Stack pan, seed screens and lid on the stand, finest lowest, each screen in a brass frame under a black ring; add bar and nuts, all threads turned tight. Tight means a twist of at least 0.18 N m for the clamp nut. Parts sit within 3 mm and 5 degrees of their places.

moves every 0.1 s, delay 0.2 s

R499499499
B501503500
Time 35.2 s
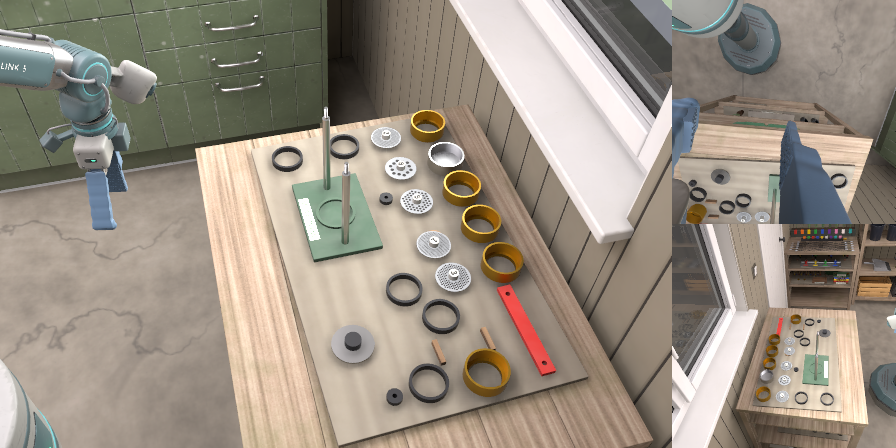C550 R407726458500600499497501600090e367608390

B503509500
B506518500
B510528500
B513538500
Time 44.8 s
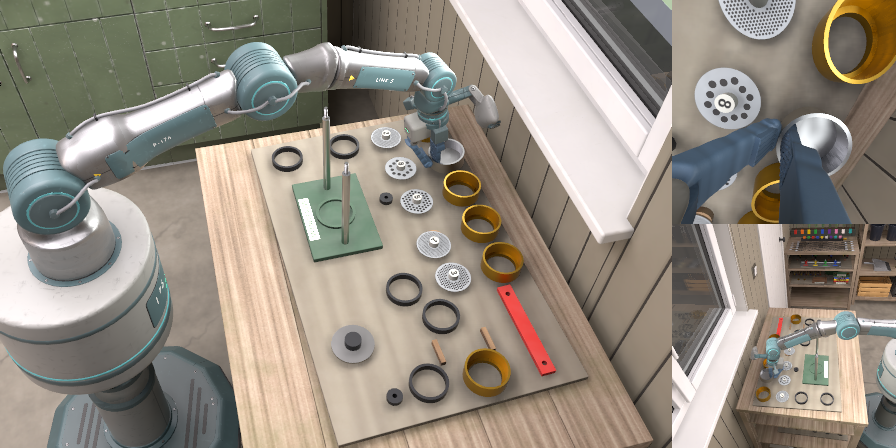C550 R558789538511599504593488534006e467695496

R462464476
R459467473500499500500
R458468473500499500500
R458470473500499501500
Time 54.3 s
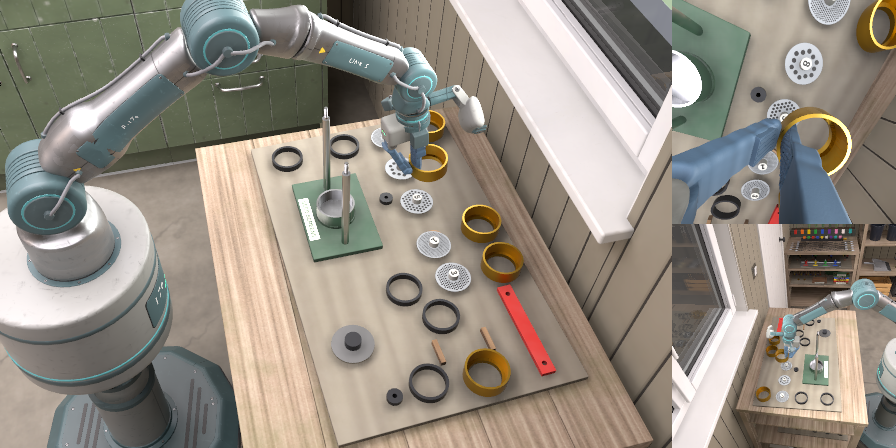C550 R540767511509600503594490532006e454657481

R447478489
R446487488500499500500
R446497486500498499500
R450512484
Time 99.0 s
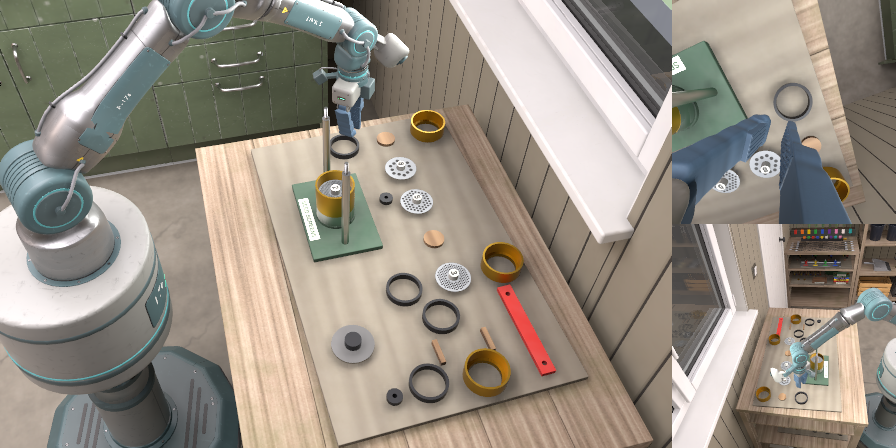C550 R510777553501600502542498591019e445661504

R497518504
R499509500
hold
hold
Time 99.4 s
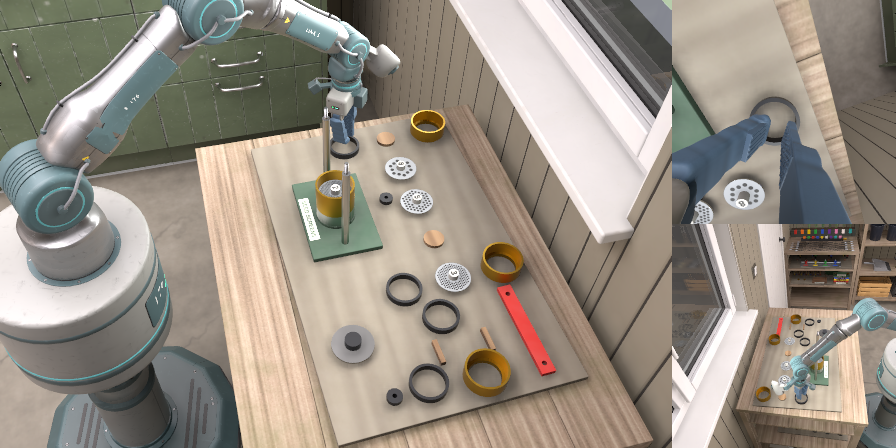C550 R508788558501600503542497591019e446666508

hold
R499505499
R499511499
R499512499
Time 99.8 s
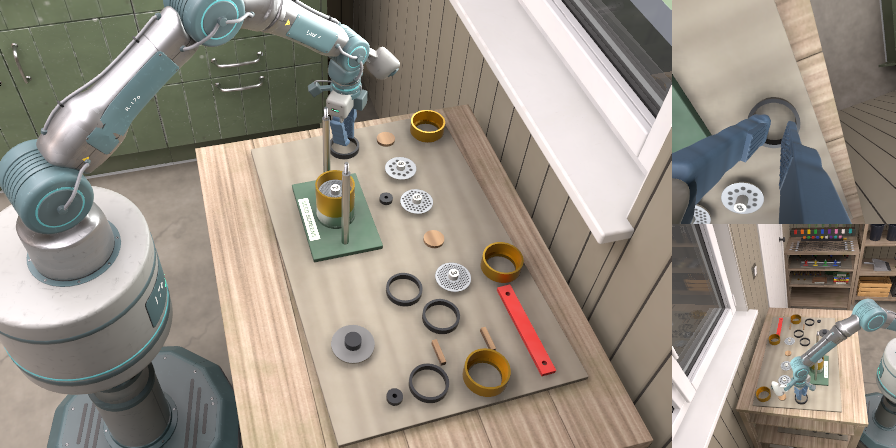C550 R508788558501600503542497591019e446666508

R499508500500500499518
R499504500
hold
hold
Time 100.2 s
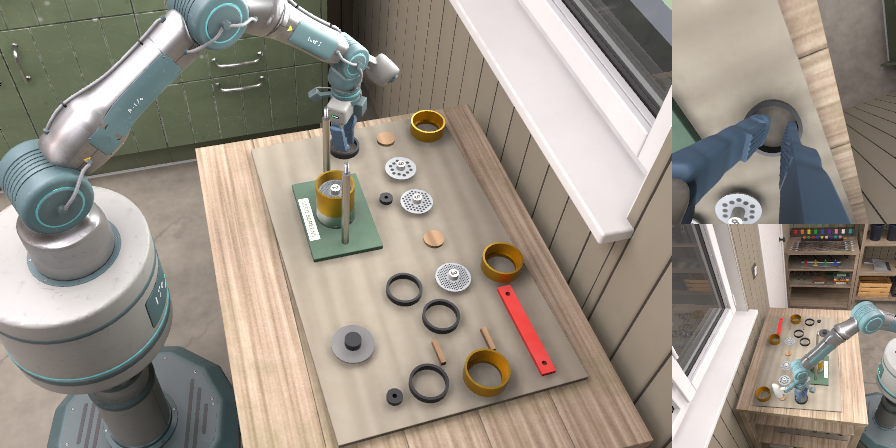C550 R508793558502600503542497591024e448669509

R500500500
hold
hold
hold
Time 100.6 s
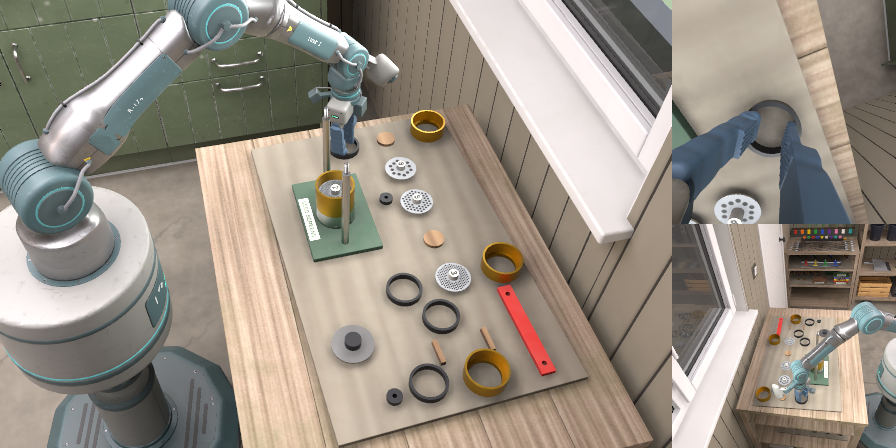C550 R508793559502600502542497591031e448669509

hold
R499492498
R500482495
R501470488500499500500
R504464481
R506462472499500501500
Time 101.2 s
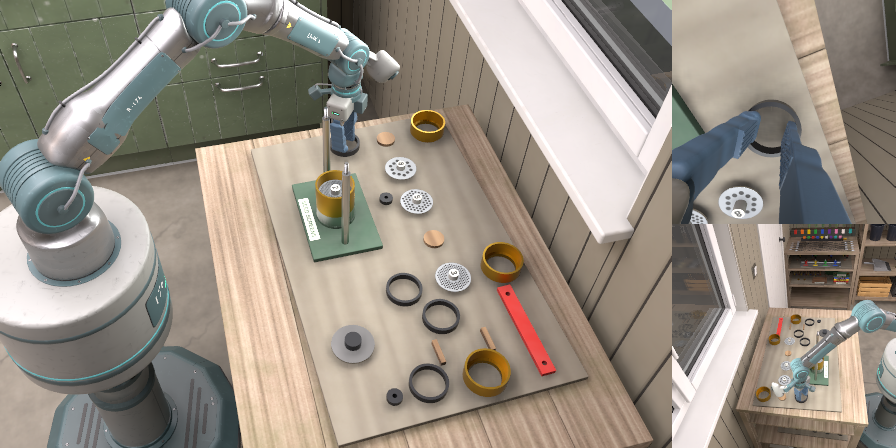C550 R509789558502600503542497591031e447667508

R508462465498500501500
R508462461497499501500
R508464459496499502500
R507466457496500502500
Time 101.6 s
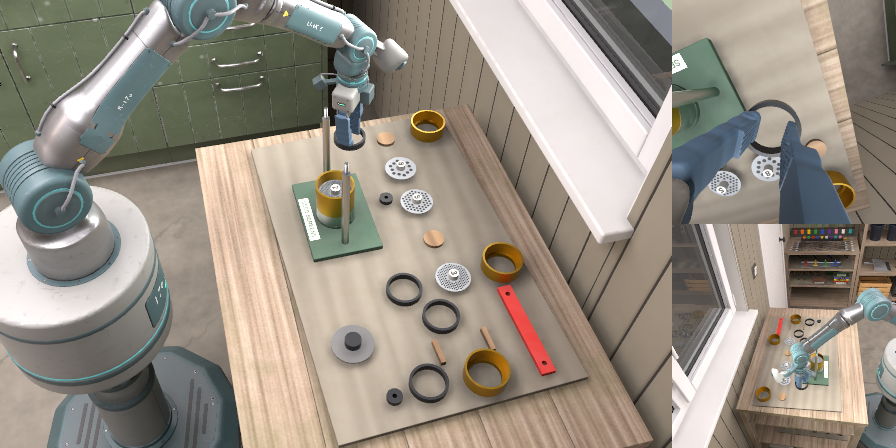C550 R512773546501600501541499591031e445658501

R505468456496500502500
R499472453496500501500
R492478451496500501500
R483487452496500502500
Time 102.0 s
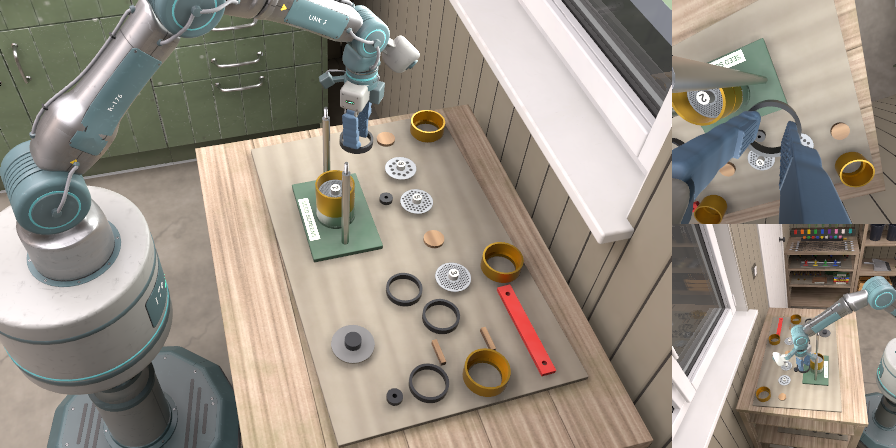C550 R515760528498600496540504591031e442649491

R476496456
R475507465498501501500
R479514475
R488517487
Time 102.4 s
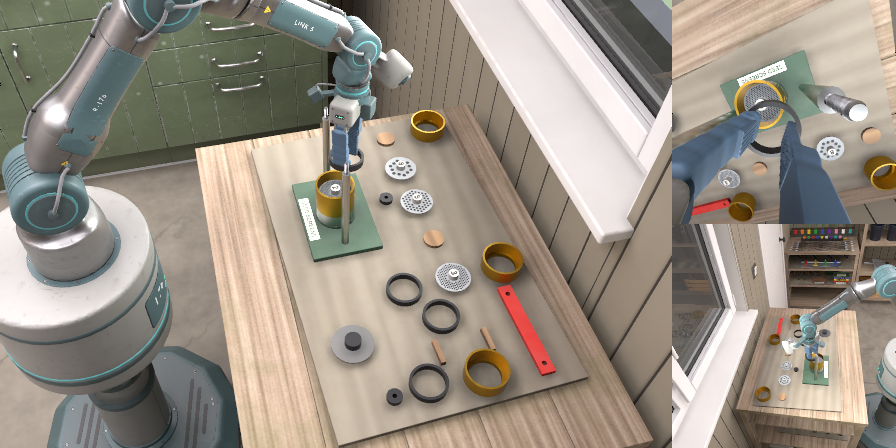C550 R507756509497600492540508591031e437641482

R495515495
R498508498
hold
R499498499
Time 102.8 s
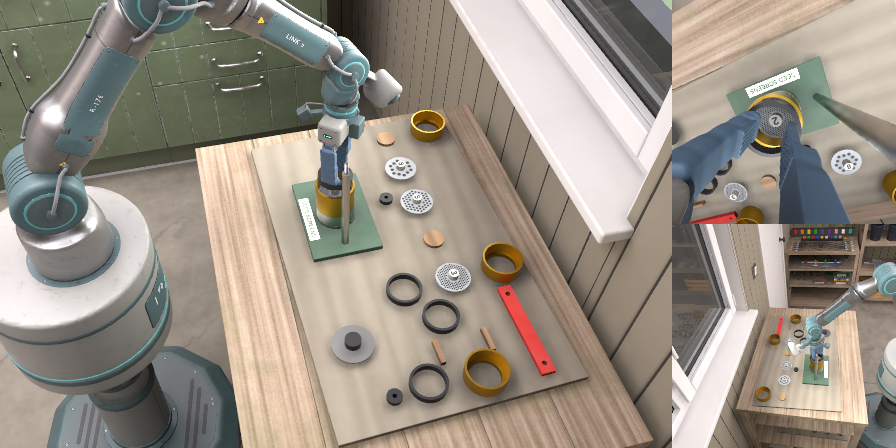C550 R503763505496600491541509591031e436639480

hold
hold
R499499499
R498501498
R498504498
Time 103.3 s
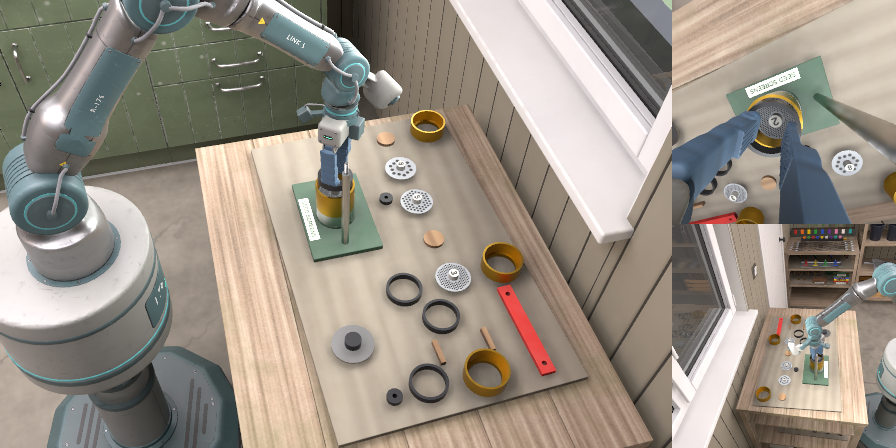C550 R503763505496600491541510591031e436640480

R499505498499501500500
R499505498
R499504499500500500500
R499502500
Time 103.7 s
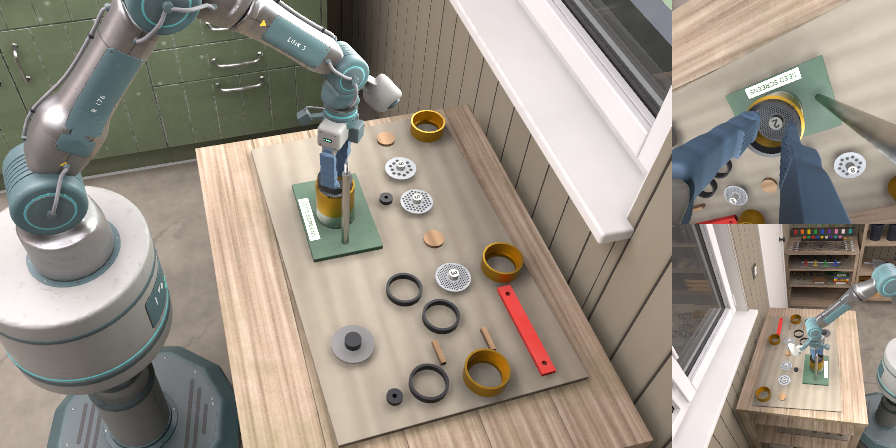C550 R503765504496599490542511590031e437641480

R500502501
R500503501501500499500
R500505501502500499500
R500505500503500499500
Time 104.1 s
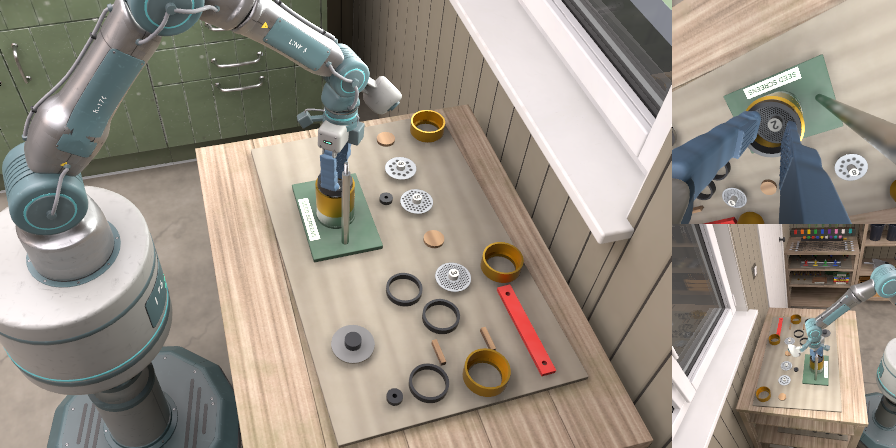C550 R503767504496599491542510590031e437641481

R500507500
R500507500502500499500
R499507500503500499500
R499507499504500498500
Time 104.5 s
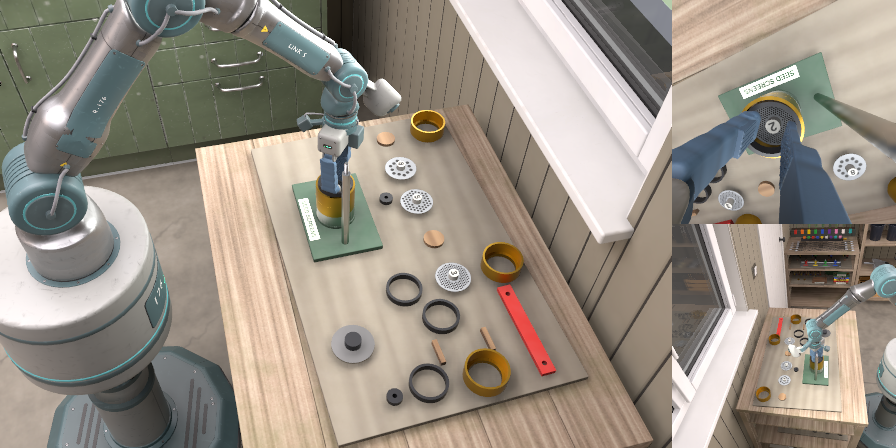C550 R503768505497600493542507591031e438641480

R499507498504500498500
R499507499503500498500
R499507499502500499500
R499508499502500500500
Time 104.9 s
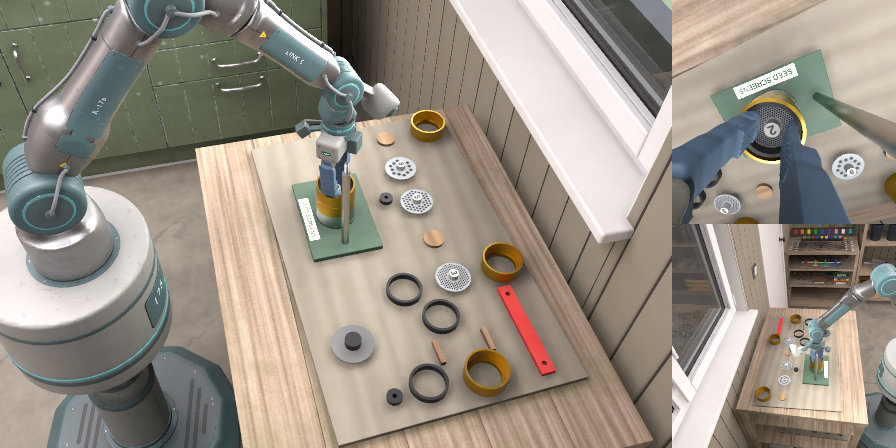C550 R503771505500600498542502591031e438641479

R498508499
R498507499501500500500
hold
hold
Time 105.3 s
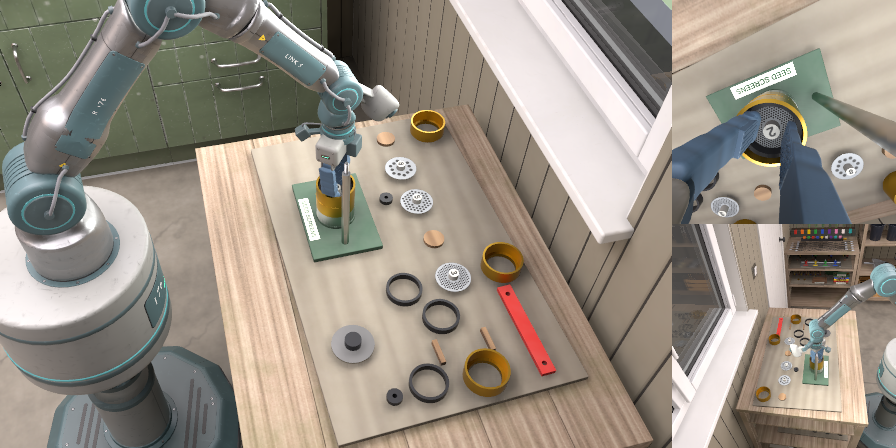C550 R503772505500600500542500591030e439641479

hold
R498503498
R498499498501500500495
hold
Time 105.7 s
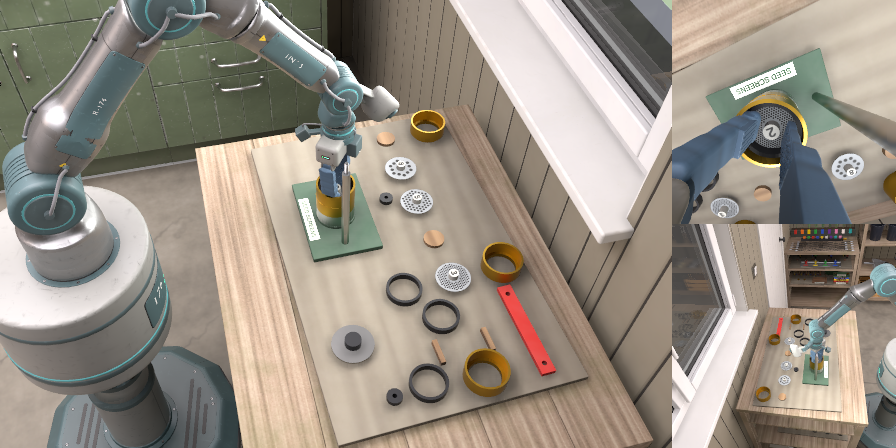C550 R503772505500600500542500591031e439641479

R498499498500500499495
R498498499500500499500
hold
R499497499
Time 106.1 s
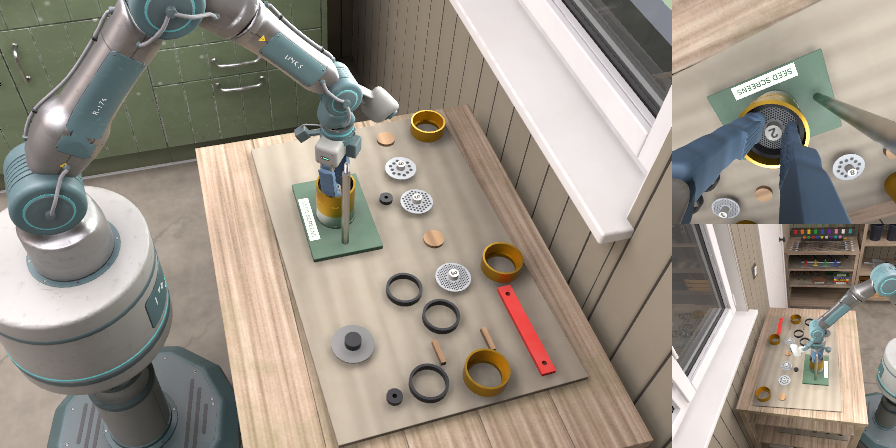C550 R503772504501600500542500591025e438641478

R499494498
R498490498
R498486498
R499482499
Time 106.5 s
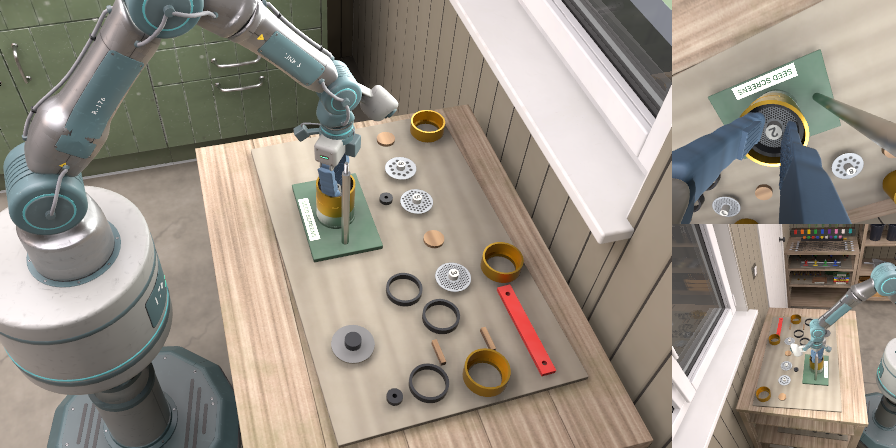C550 R503771504501600500542500591025e438640478

R500478500
R502474503500501500500
R505472508501503500500
R514477520502508500500
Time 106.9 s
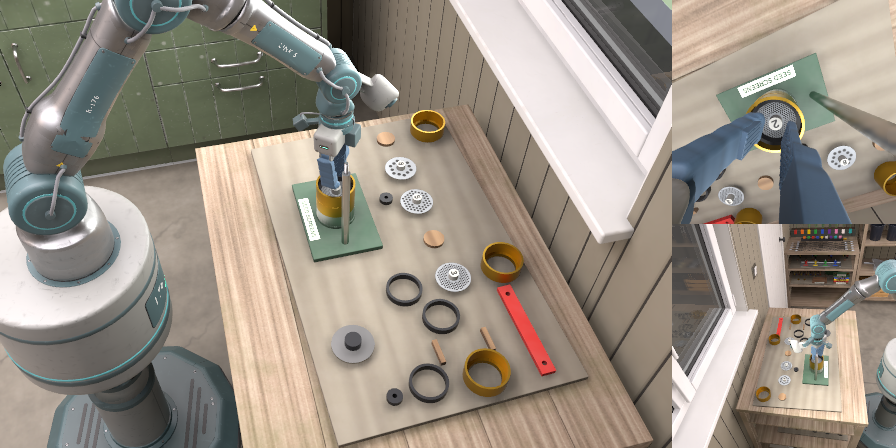C550 R503763504501600500542499591025e434638477

R522485531502512499495
R529495541503515498500
R531500545504517497500
R532507547505517496500
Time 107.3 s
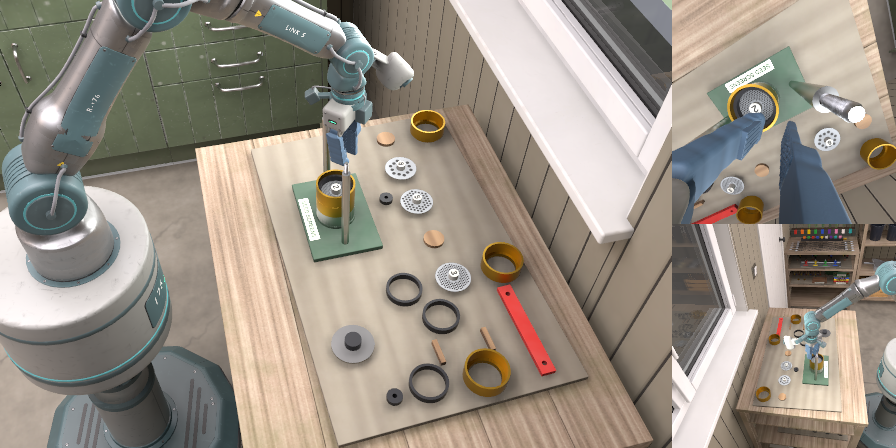C550 R512756517502600503556496583021e436640481

R532511546505517496500
R532515546505517495500
R533516545505517494500
R532518545505517494500
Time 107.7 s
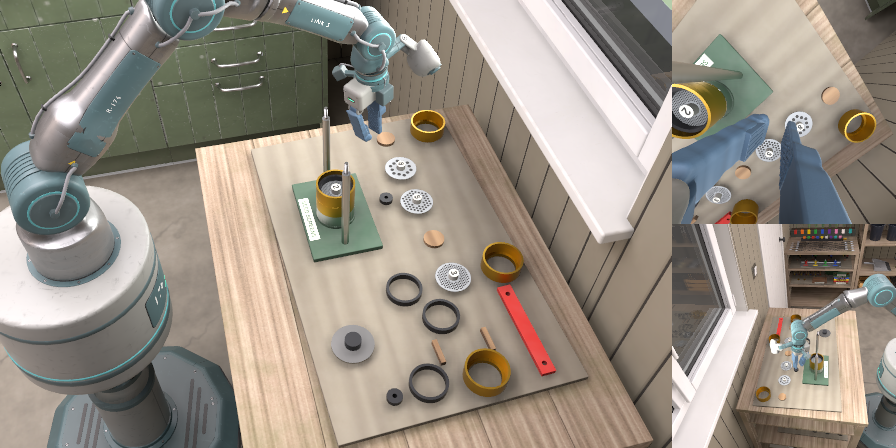C550 R524759534507600506572490568020e443649488

R532519544504517495500
R531521542503516495500
R530524540503515496500
R526526533502512497500
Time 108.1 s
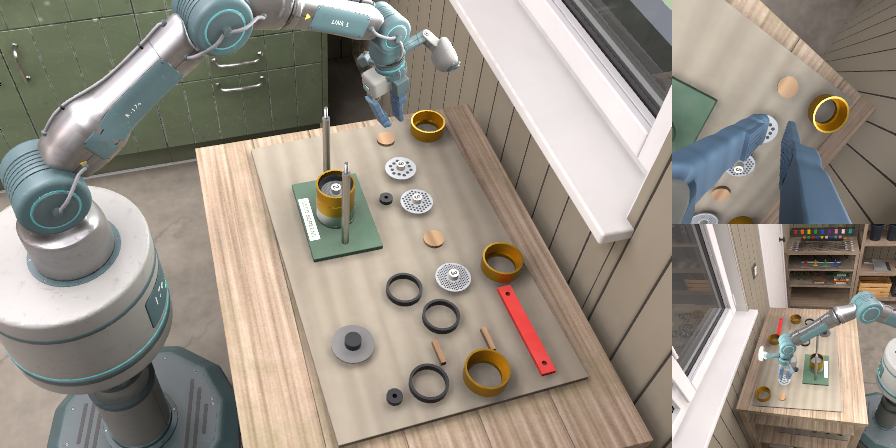C550 R539769555517598508587482546020e453669502

R521527525501509498500
R514524514501505498500
R507518505
R502508500501501499500
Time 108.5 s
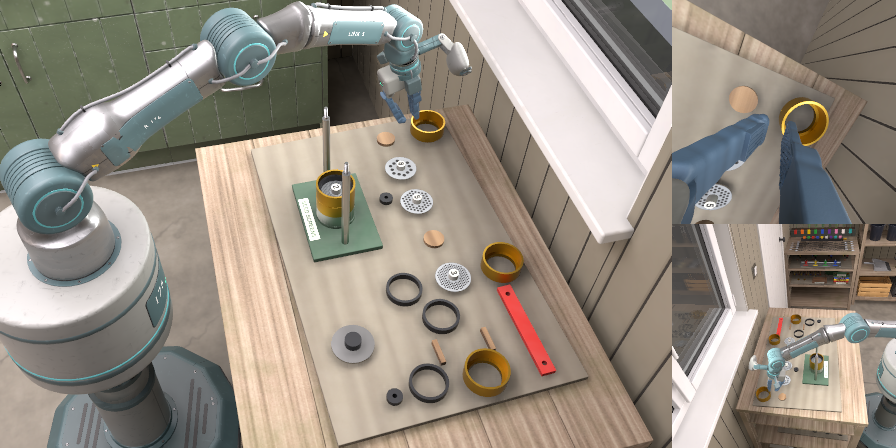C550 R548779566519598507592479533020e458687508

R500502499
hold
hold
R501508499
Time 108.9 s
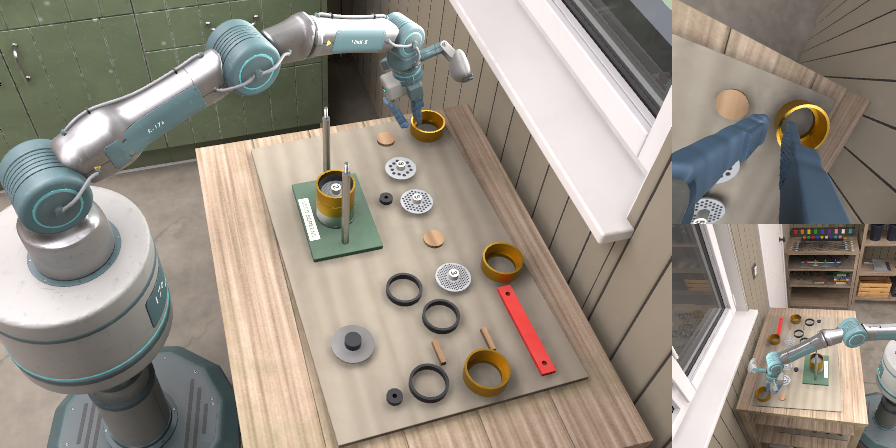C550 R549783566520598507592478532020e460694510

R504517500
R504521500
R503515500500500499480
R500508499
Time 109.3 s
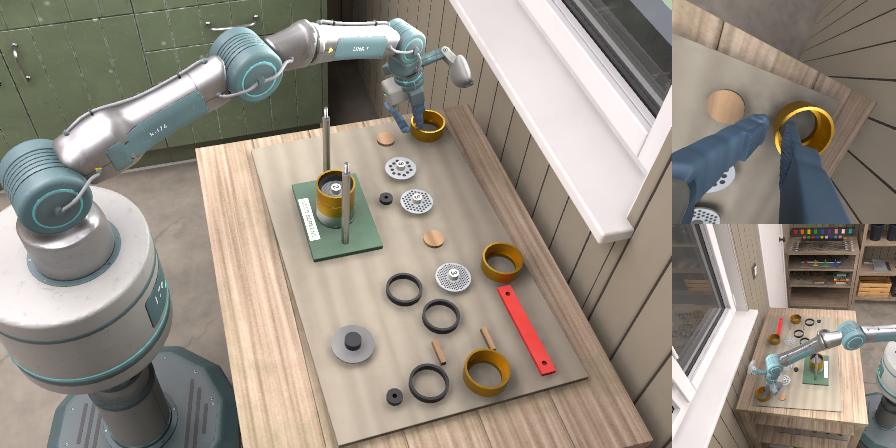C550 R551789567520598507592479532020e461700510

R498503499
R497500498
hold
hold
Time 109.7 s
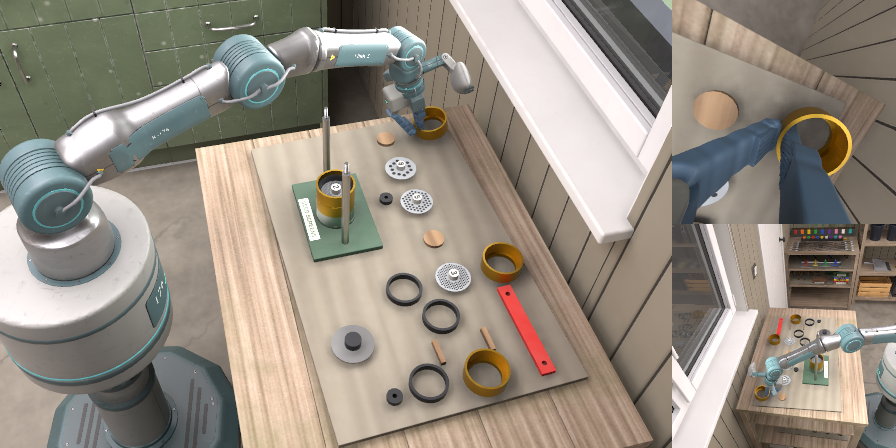C550 R551791567521597507592478532006e461702510

R497499498
hold
hold
R498490498
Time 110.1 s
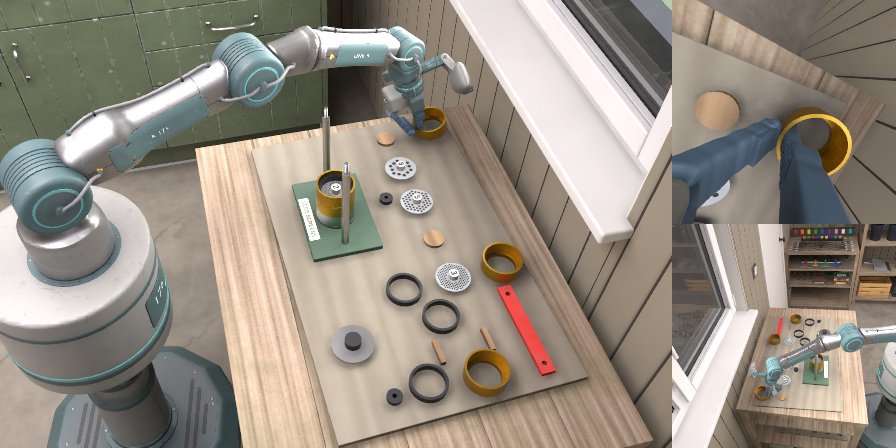C550 R551791567521597507592478532006e461701510

R496480495
R492468487500499500500
R486464476
R481463466500498501500
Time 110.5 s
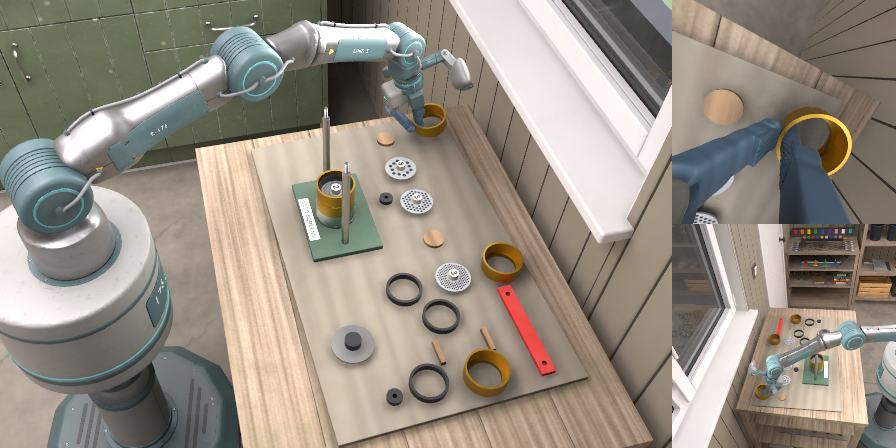C550 R550787566521598507592478532006e461697510

R477466460499498502500
R475469457499498502500
R474471456499498502500
R473472455498498503500
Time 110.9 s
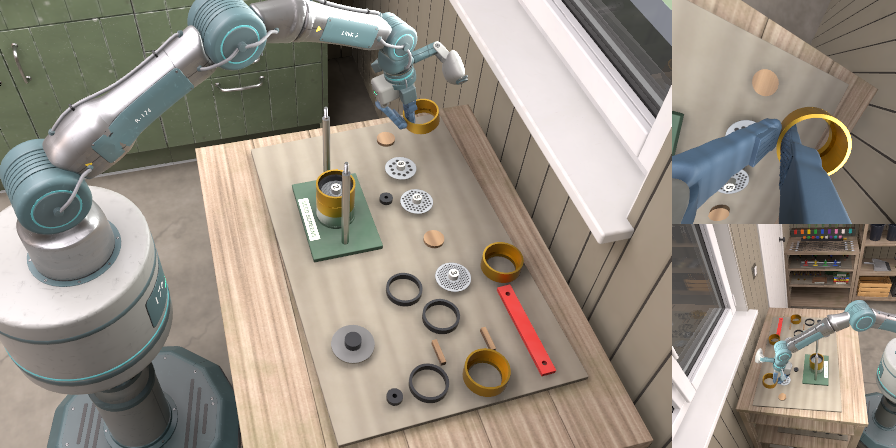C550 R542773552520598507591479535006e455674502

R473473455
R472475455498499503500
R470476455498499503500
R467478457
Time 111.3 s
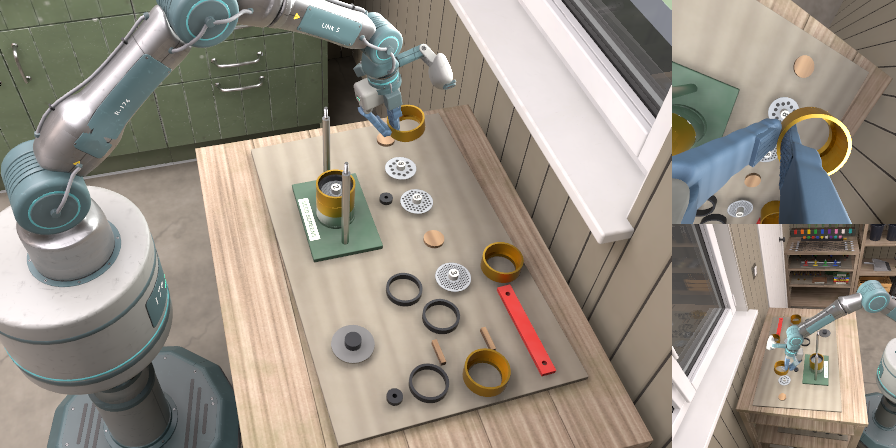C550 R532762534517598506591482537006e447654491

R464480459499500502500
R460484461499501503500
R458488462498502503500
R456494465498503502500
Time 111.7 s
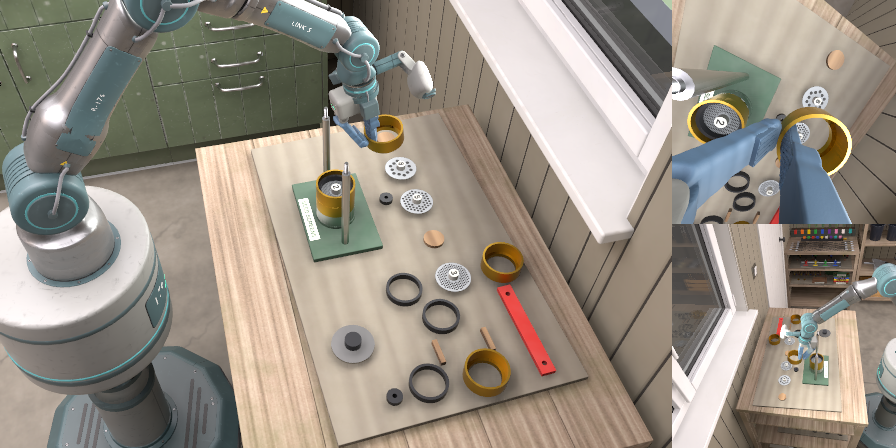C550 R518754516514599505591485538006e436640481

R457498467499503501500
R464506472499503501500
R473512479
R485516489
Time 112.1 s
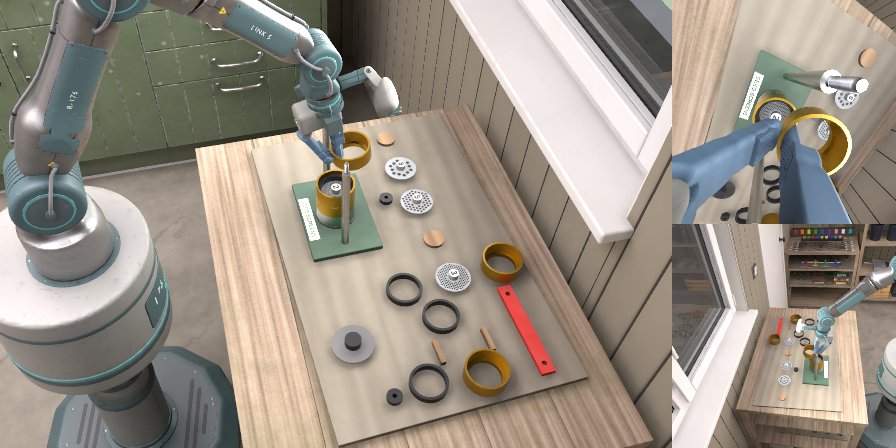C550 R500752502513599504593487534006e423630473

R493515496
R498509499
hold
R499498499
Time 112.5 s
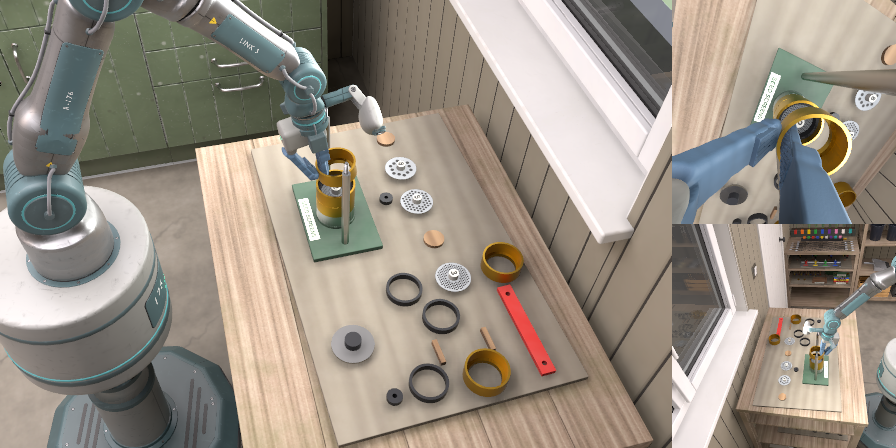C550 R495759498512599503594488533006e421629471

hold
R499500499
R499507499
R499513499500501500500
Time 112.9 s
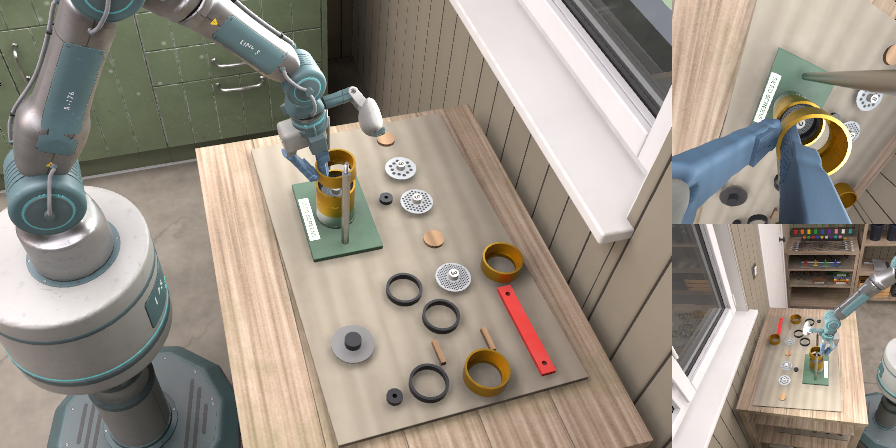C550 R495759498512599503593488533006e422629472

R499512499
R498507499
R497502498
R496500498500500501500
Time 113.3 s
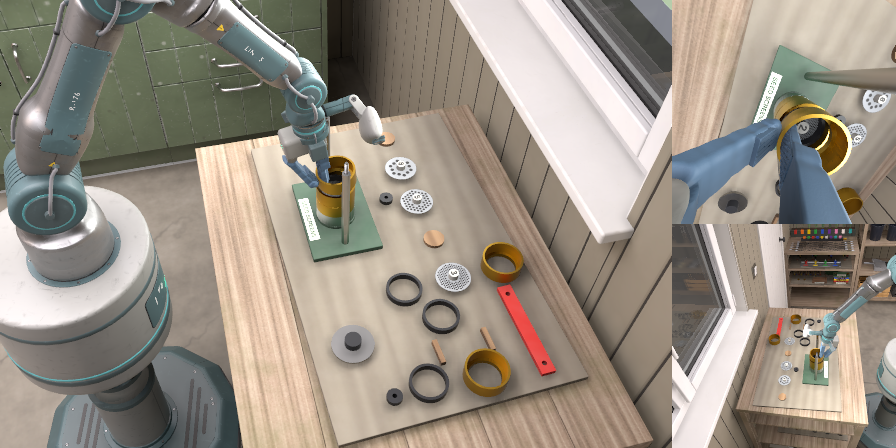C550 R494764498512599502594488533006e424631473

R497499499499500503500
R499500499498500506500
R500500500498500507500
R500500500498500507500
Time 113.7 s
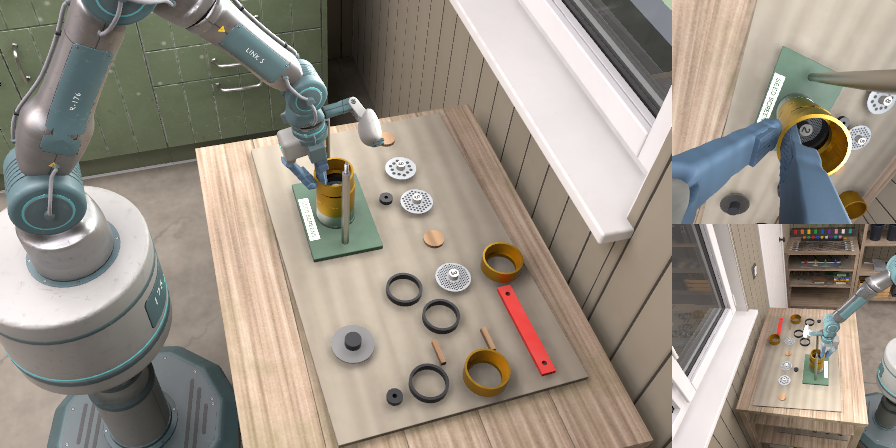C550 R494765498507600501594493533006e426632473

R499500500
hold
R499499499500500500500
hold
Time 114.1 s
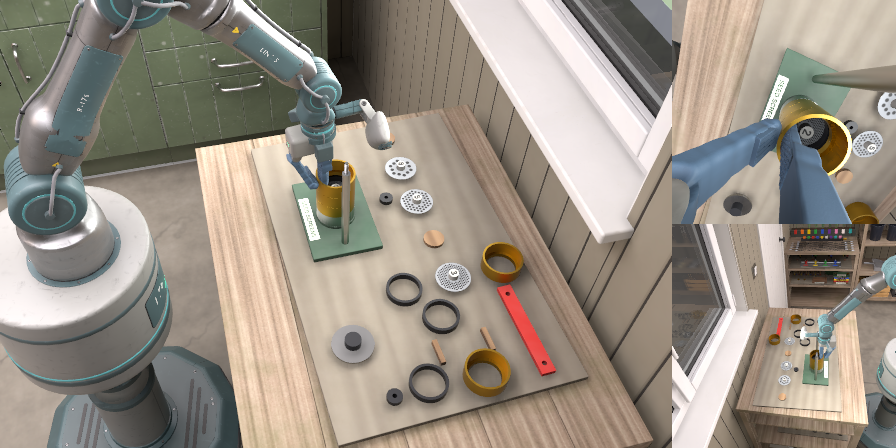C550 R494765498501600499594500533006e429634474

hold
R500499500
R500499500500500500522
hold
hold
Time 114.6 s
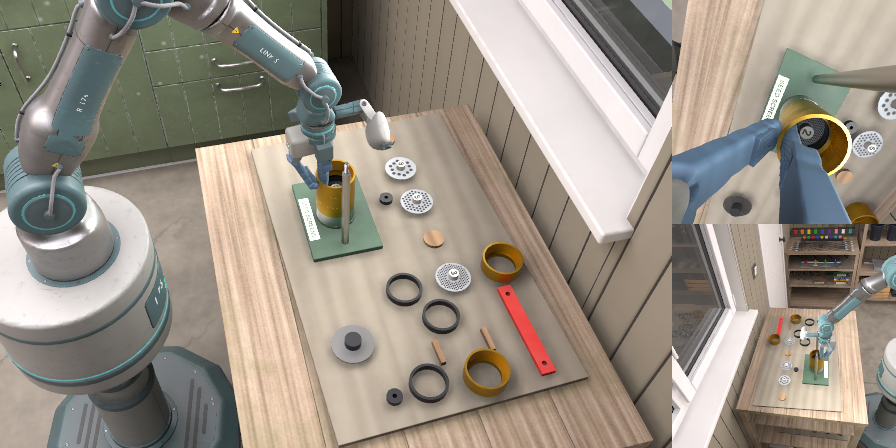C550 R494765498500600499594500533006e429634474

hold
hold
hold
hold
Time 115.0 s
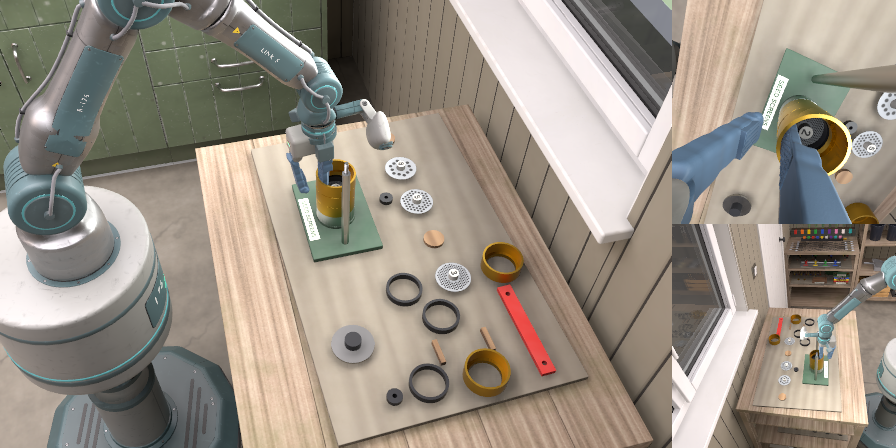C550 R494766498500600499594500533028e429634474

R500497499
R501495500
R501489500
R500484500
R500479499
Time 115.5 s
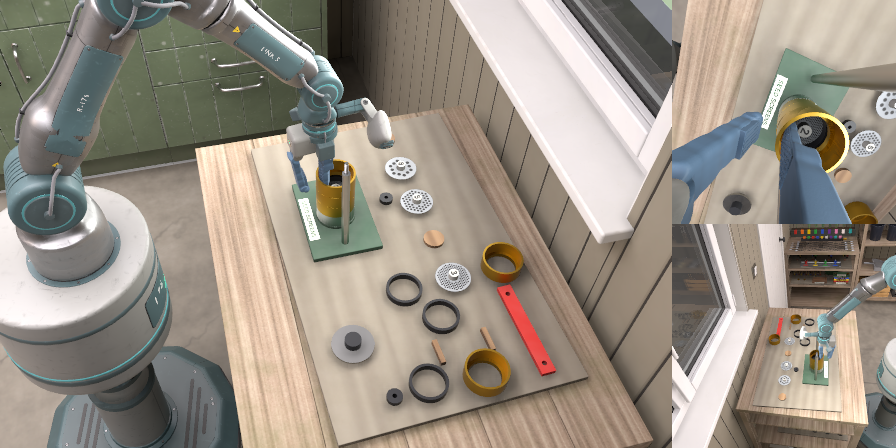C550 R495764499500600499594500533028e429634474

R500478499
R504475499
R510474500500499500500
R522479500500498500500
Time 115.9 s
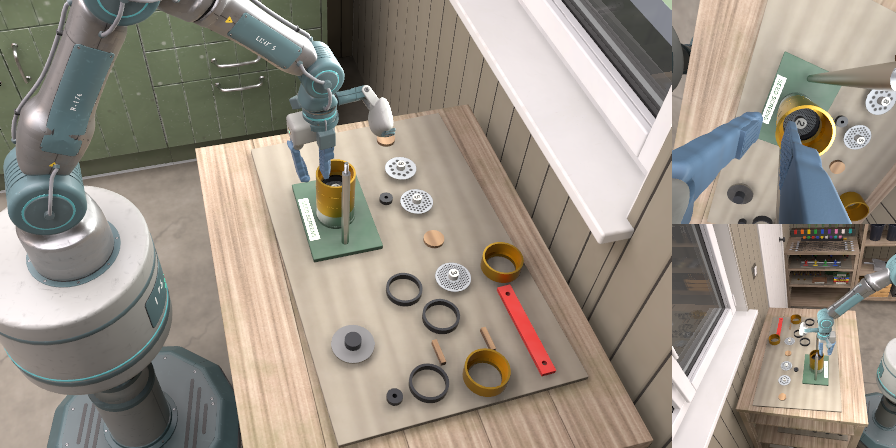C550 R495756499500600499594500533028e426631473

R534487500500497499500
R546496498501496498500
R552502495501494497500
R553509489501492497500
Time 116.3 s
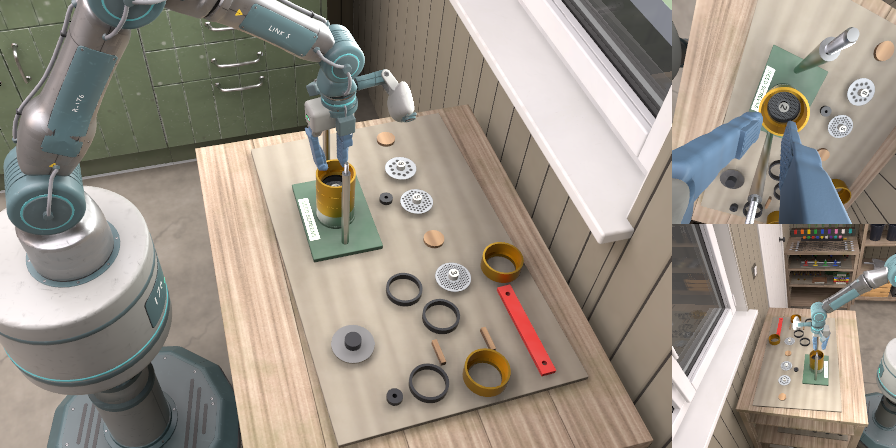C550 R506749499501600499593499536028e428632472

R551514482502491497500
R547518474502490496500
R543520468502490496500
R540521466502489496500
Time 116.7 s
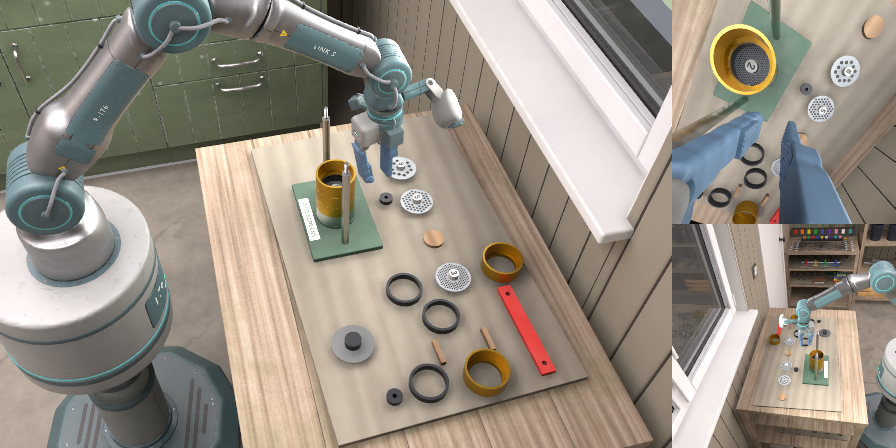C550 R531755492504600502588495548028e445645471

R539523465502489496500
R537524464502489496500
R536525464502489497500
R535526465502489498500
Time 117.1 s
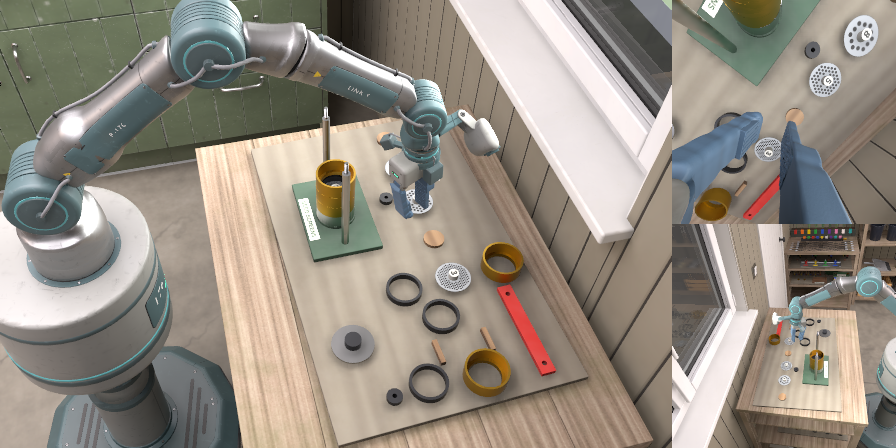C550 R547765478508600506579490561028e457656464

R534529467501490498500
R527531473501492498500
R519530481500494498500
R510525489500497499500
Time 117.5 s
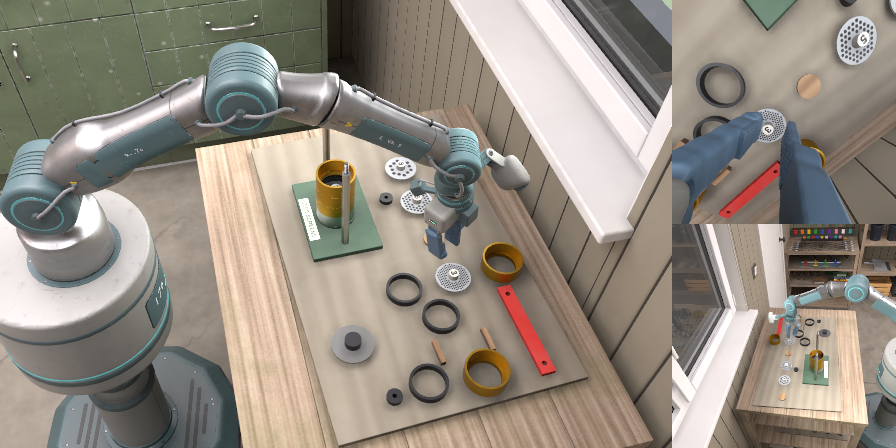C550 R561777464508599510569488572028e468673456

R503518496
R500510500
hold
hold
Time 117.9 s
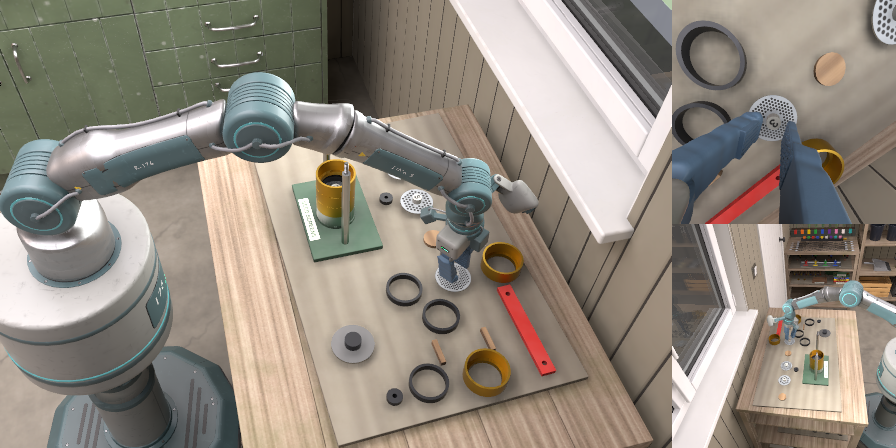C550 R564786461508599510567487574028e471680454

hold
hold
hold
R498498501
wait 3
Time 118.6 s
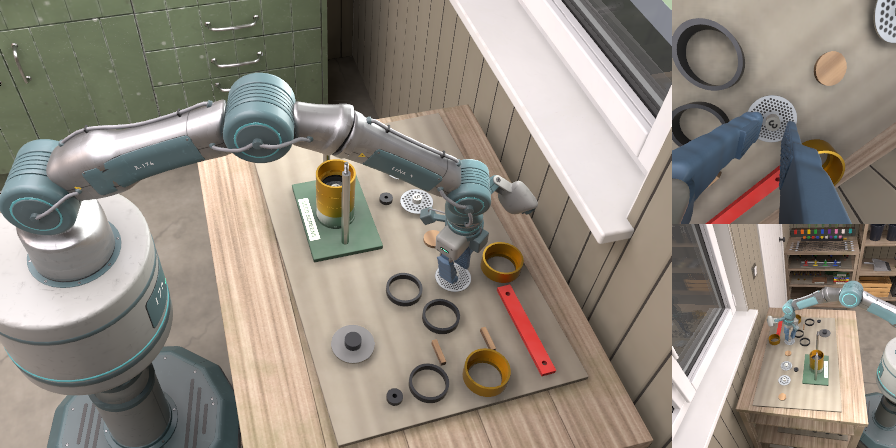C550 R564786462508599510567487573028e471680455

R498506500
R498512501500499500500
R498514501
R498509500500500499481
R498504499
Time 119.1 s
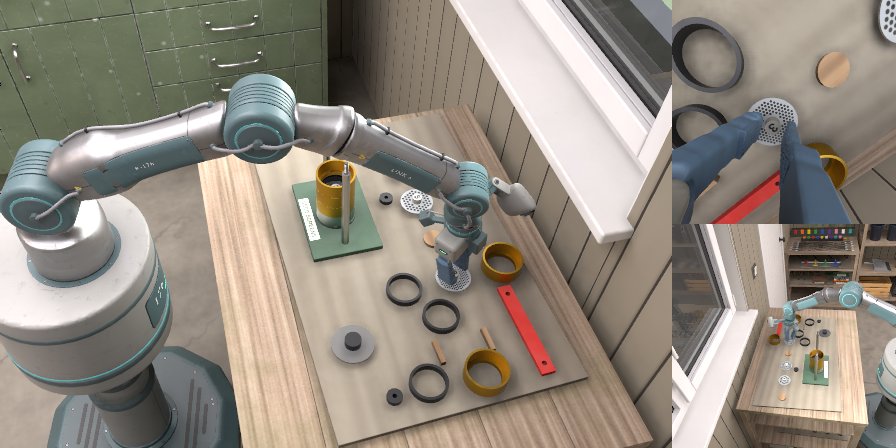C550 R564789462508599510566487574028e472681455

R498501499
R498500499
R497499499
hold
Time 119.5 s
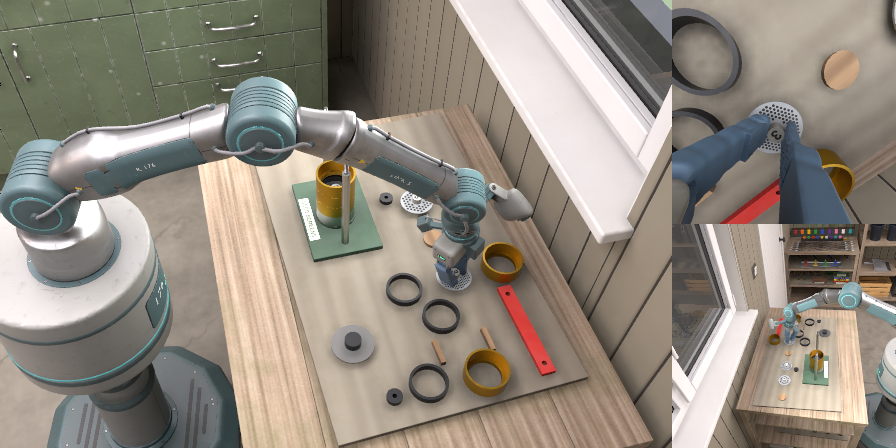C550 R563792462509599510566487574019e472682455

hold
hold
R498490500
R496480502
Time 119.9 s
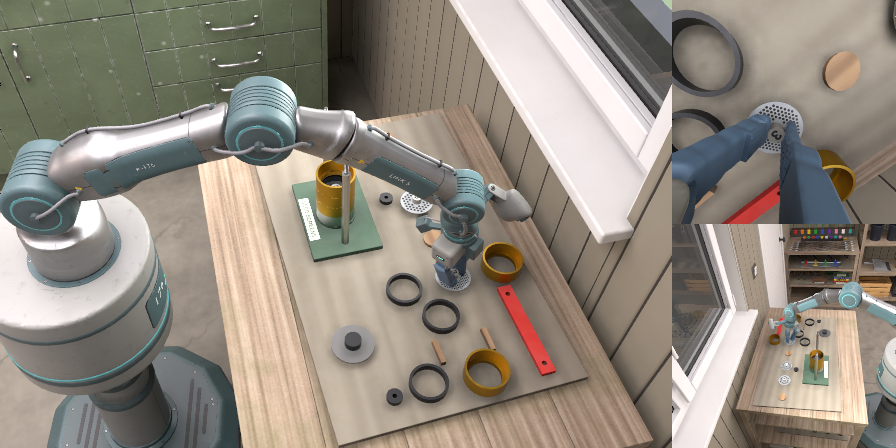C550 R563792462509599510566486574019e472682454

R489470509499500501500
R480467517
R472466525499500501500
R467467529498499502500
